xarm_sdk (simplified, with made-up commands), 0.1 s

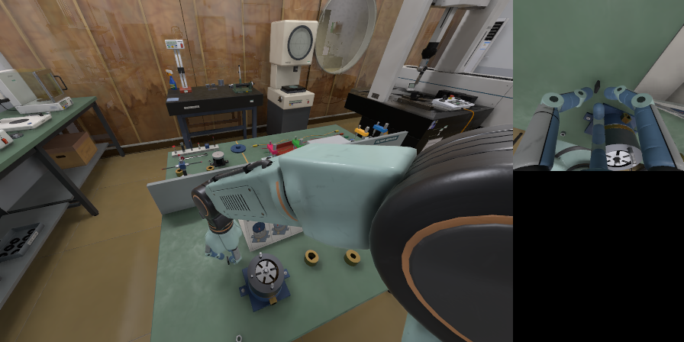R 323 286 57, 0 0 -100, 26 -97 0, 20, tips 0 -18 146, 16 9 146, -15 9 147. Base. Camera 68 207 571, 79 -3 -62, -3 -100 0
arm.set_servo_cartesian([323.1, 285.9, 56.7, -179.9, -0.1, 15.2])
arm.set_gripper_position(120)
arm.move_thumb(0.0, -18.1, 146.4)
arm.move_index(15.7, 9.2, 146.5)
arm.move_middle(-15.2, 9.2, 146.8)
base.move(0.0, 0.0, 0.0)

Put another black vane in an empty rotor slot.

arm.set_servo_cartesian([323.1, 285.9, 41.7, -179.9, -0.1, 16.7])
arm.set_gripper_position(119)
arm.move_thumb(0.0, -18.3, 146.5)
arm.move_index(15.8, 9.2, 146.5)
arm.move_middle(-14.5, 8.7, 146.5)
base.move(-0.1, 0.1, 0.0)
